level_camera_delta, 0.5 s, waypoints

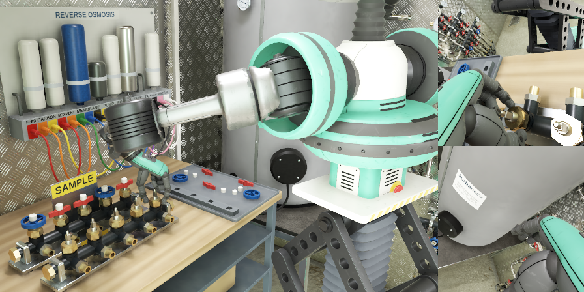R 449 111 1272, 0 100 -1, -13 1 99, 96, tips 15 -12 123, 21 106 124, 4 106 125, -13 107 122, -28 104 102. L -172 510 1032, 0 100 0, -100 0 -6, 20, tips 15 -22 124, 15 -70 126, 7 -44 74, -10 -40 66, -22 -39 59. Base. Camera 597, 0 32 95, 100 -1 0

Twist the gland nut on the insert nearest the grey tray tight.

R500500500500500500500 L499504500500499499480t502477493i503525492m500500498r500500498l501500498 B500499500
